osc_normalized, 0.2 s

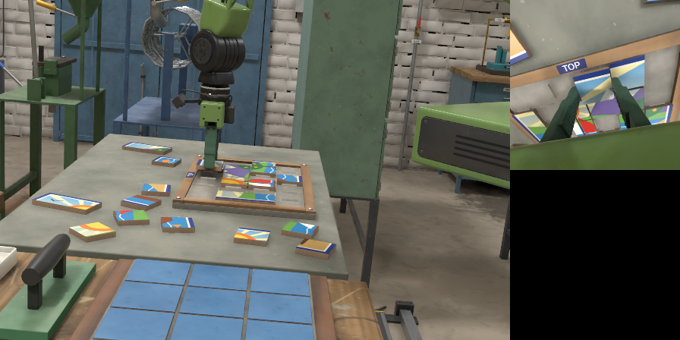R 788 125 28, 0 0 -100, 75 -66 0, 54. Base. Camera -442 1034 391, 74 -63 -24, -63 -77 8

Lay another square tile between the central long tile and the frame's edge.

[-0.002, 0.004, 0.000, 0.000, 0.000, 0.000, 0.17, 0.000, 0.000, 0.000]
